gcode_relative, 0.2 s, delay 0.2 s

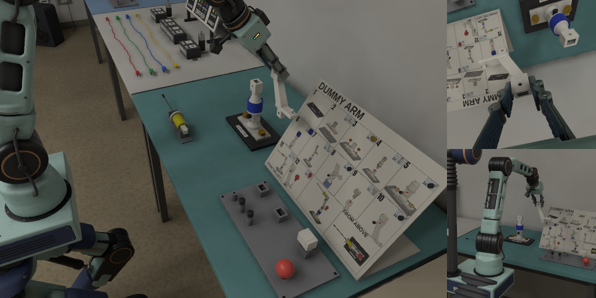R 670 -9 300, 62 -2 -78, 0 100 -3, 32. Base. Camera 203 -707 716, 32 70 -64, 91 -41 0

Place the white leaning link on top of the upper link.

G91 G1 X9.0 Y42.2 Z12.2 A0.7 B-0.2 C-0.1 S22.6
